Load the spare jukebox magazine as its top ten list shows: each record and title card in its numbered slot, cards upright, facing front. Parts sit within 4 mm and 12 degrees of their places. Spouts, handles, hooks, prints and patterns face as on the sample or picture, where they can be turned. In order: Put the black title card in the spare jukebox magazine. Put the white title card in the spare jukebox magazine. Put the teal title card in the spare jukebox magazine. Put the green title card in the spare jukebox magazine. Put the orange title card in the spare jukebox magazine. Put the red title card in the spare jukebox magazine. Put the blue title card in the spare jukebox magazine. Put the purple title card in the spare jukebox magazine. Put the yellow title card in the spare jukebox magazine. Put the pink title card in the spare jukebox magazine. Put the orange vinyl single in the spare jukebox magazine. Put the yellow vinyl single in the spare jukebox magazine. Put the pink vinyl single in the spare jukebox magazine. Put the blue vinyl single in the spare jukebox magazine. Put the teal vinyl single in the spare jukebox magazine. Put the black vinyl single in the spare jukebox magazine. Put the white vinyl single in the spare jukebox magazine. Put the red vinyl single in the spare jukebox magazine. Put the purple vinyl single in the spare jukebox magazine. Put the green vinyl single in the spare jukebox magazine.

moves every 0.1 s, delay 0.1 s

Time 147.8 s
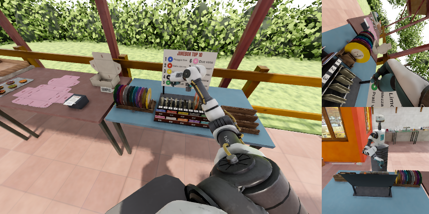C544 R525604420497587549405482526000t509549621i519545623m506546561r490543554l478543549e570593320 E468543

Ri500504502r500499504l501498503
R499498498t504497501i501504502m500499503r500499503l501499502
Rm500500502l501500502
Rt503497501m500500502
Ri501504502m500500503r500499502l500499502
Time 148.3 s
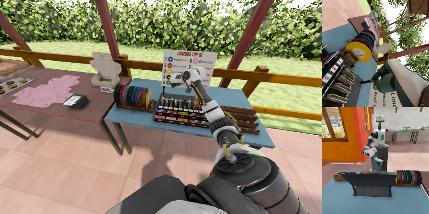C544 R525606420497587549405482526000t509548621i520545624m506544567r490542560l479540554e570594320 E468543

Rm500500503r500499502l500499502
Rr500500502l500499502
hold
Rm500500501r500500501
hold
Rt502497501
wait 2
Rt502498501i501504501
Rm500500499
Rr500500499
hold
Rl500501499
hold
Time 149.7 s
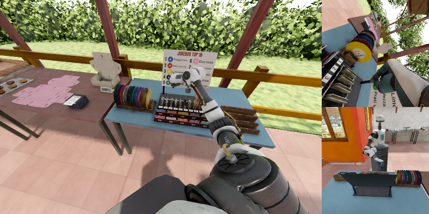C544 R525606420497587549405482526000t509547621i521544623m506544570r490541562l478540556e570594320 E468543

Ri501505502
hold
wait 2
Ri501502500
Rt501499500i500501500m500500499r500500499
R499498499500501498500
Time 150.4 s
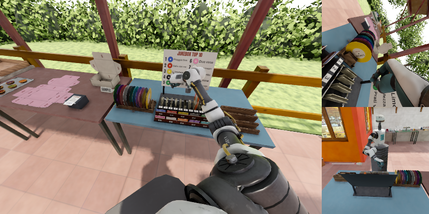C544 R525606420497587549405482526000t509547621i522547625m506544570r490541562l478540556e570594320 E468543

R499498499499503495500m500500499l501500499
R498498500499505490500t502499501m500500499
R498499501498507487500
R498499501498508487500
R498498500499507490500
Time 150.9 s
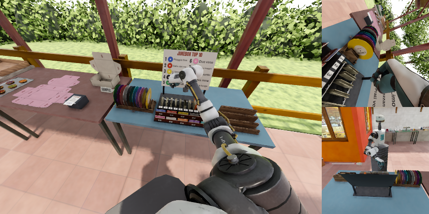C544 R525606420509587548405492531000t509547621i521547624m506544568r490541561l479540555e563596322 E468543

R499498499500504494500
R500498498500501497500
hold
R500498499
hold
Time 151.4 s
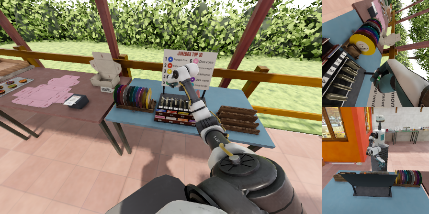C544 R525606421520586546407502537000t510547621i521547624m506544568r490541561l479540555e557597323 E468543

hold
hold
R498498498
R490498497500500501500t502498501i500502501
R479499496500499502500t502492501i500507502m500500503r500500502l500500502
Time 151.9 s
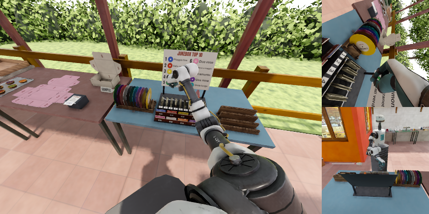C544 R525606421520586546407502537000t510547621i521547624m506544568r490541561l479540555e556597323 E468543

R463500495500499504500t502486502i499512503m500500505r500499503l500498503
R451501494499498506500t501486502i498514503m500500505r500499503
R444502494499498507500t501492501i498508500l500499502
R444502494500498507500i498503499r500500502
R445502494500498506500t502499501
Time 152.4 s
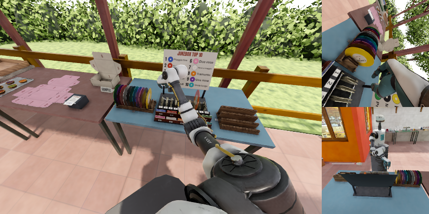C544 R505607419512588545406495535005t511533623i519561627m506544574r491540564l479538558e543600323 E468543

R446501493500497506500i499500500l500501501
R447502493500497506500t502500501i499500500
R452503494500498506500i498500499
R466508495499499504500
R482510497500499502500
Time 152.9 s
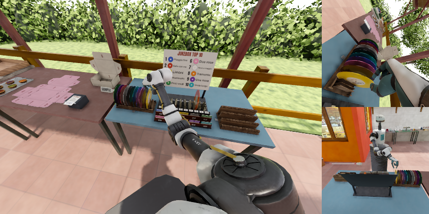C544 R480609416501589545406486531005t514532624i517561626m506544574r491540566l478539560e525602321 E468543

R495508498
Rt501500500i499500500
hold
hold
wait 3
R499503498500500501500
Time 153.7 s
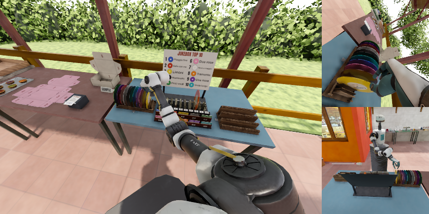C544 R477612416500589545406485530006t515532624i516561625m506544574r491540566l478539560e522603320 E468543

R498508498
R499514498
R499514499
R499514499
R499510499t500504500i500495500
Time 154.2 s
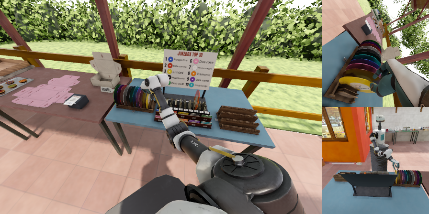C544 R477617416499589545406484530006t515532624i516561625m506544574r491540566l478539560e523604318 E468543

R500506498
R500501498t500504500i500495500
Rt500504500i501494500
Rt500504500
Rt500504500i501495499
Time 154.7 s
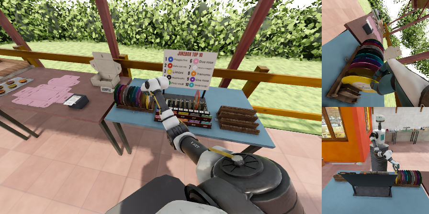C544 R477621416499589545406484530000t515537624i516556626m506544574r491540566l478539560e523605318 E468543

Rt500502500i500498499
Rt501509497i502489496m500500499r499501499l500500499
Rt503519492i504479491m500500497r500500497l501500497
Rt504527487i506472486r500500497
Ri505473486m500500497r500500497l501501497
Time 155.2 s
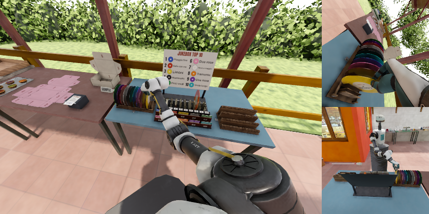C544 R477621416499589545406484530000t515540624i517551625m506544572r490540564l479539558e523605317 E468543

Rm500500497r500500497l501500498
Rm500500497r500500497l500500498
Rm500500497r500500497l500500498
hold
R500496499m500500497r500501497l500501498
R500487498
R500476498m500500497l500501498
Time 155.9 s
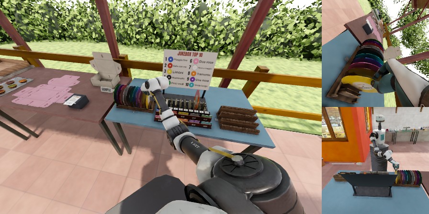C544 R477620416499589545406484530000t515540624i517551625m506544566r491540558l479540553e523605317 E468543

R500465499r499501499
R501459499
R506451499
R515449500m500501499r500502499l500501499
R534462501501499500500
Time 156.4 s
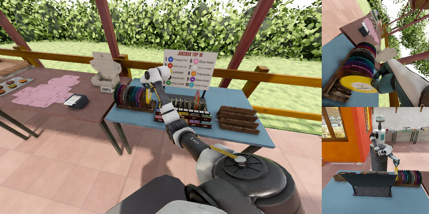C544 R478603416499589545406484530000t515540624i517551625m506544563r490541556l478541551e522600322 E468543

R550482502502499500500
R562496503502498500500
R563498503502498501500
R563498503502498501500
R560500502
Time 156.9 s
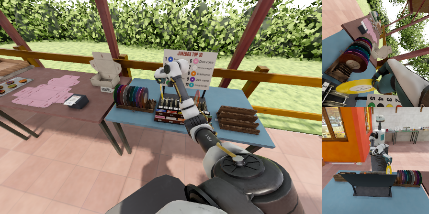C544 R503596418498588548406482528000t512541623i517551625m506545563r490543556l478542551e544597325 E468543

R555508502502499500500t508525488
R547518502502499500500
R529523500
R513521499
R501512499
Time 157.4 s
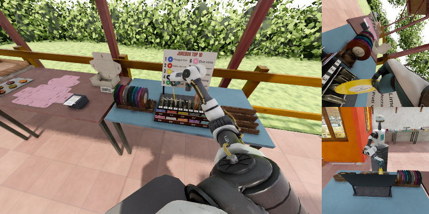C544 R525603420496587549405481526000t513541623i517551625m506545563r490543556l478542551e570593321 E468543

R499504499
hold
Rt509525488
hold
hold
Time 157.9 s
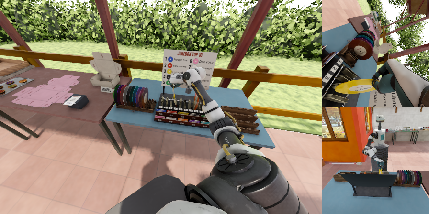C544 R525606420496587549405481526000t513541623i517551625m506545563r490543556l478542551e571594320 E468543

hold
hold
hold
R499498499t510526487
R498498499
hold
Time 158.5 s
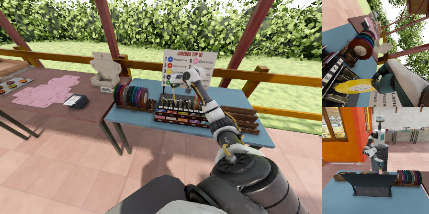C544 R525606420496587549405481526000t513541623i517551625m506545563r490543556l478542551e571594320 E468543

hold
hold
R501497499501498502500
R501497501501497504500
R502497501501497505500
R501497501501498505500
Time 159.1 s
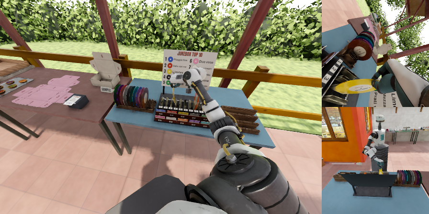C544 R525606420494586550405479524000t513541623i517551625m506545563r490543556l478542551e571593320 E468543

hold
Rt511526488i505474487
hold
hold
hold
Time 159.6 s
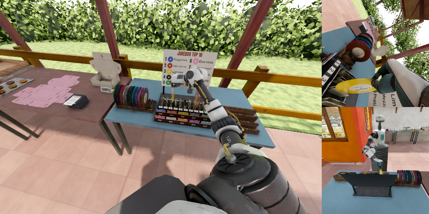C544 R525606421489586550406475522000t514541624i517551625m506545563r490543556l478542551e573592320 E468543

hold
hold
R499498499500503501500
R499498498500506502500
R499498498500509504500
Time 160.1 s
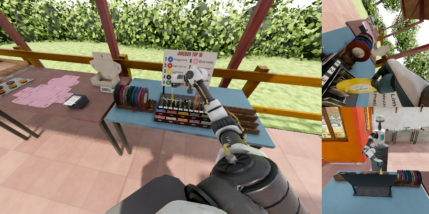C544 R525606421489586550406475523000t514541624i517551625m506545563r490543556l478542551e573592320 E468543

R499497498501511504500t511527487i505475487
R499498499501510504500
R499498499501507503500
hold
R500497498500501500500
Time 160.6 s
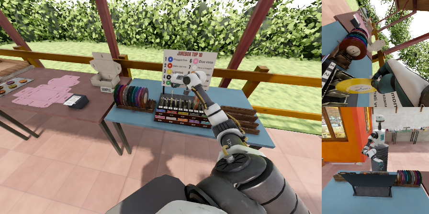C544 R525606421491585552412469536000t514541624i517550625m506545563r490543556l478542551e574595317 E468543

R500498498
Rt512527486
hold
hold
hold
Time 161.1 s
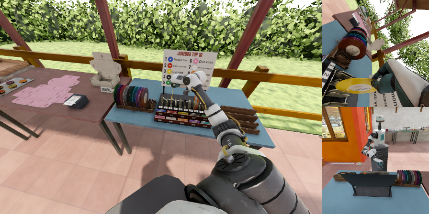C544 R525606421492585552413469537000t514541624i517551625m506545563r490543556l478542551e574595316 E468543

R500502499
R500507500
R500512500
R500515499
R499520498
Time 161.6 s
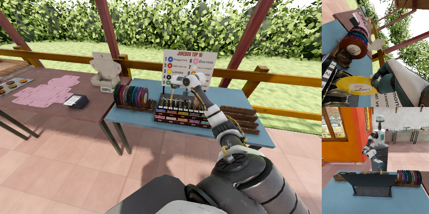C544 R525609421492585552413469537000t515541623i517551625m506545563r490543556l478542551e574596316 E468543

R499525498500499500500
R499522499
R500516499
R500508498
hold
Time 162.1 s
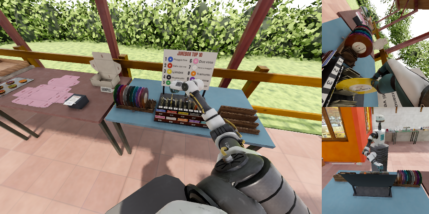C544 R525619421491585552412469536000t515541623i517551625m506545563r490543556l478542551e572600314 E468543

hold
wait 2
R499498499t506514495i502487495
Rt499500500i500499500
Rt500498500i499502500
Rt501496500i499504500
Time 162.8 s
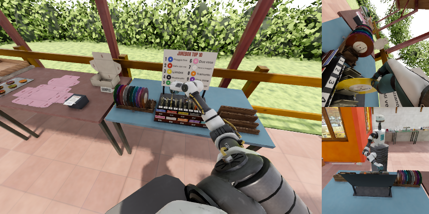C544 R525620421491585552412469536000t514540624i517552626m506545563r490543556l478542551e572600314 E468543

Rt502494500i499510500m500499503r500499502l500499501
Rt501494500i499508499m500497504r500497503l501497503
Rt500498501i499504500m500500505r500498506l500498504
R500493498m500500503r500499504l500500505
R500485498i500499500m500500502l501500505
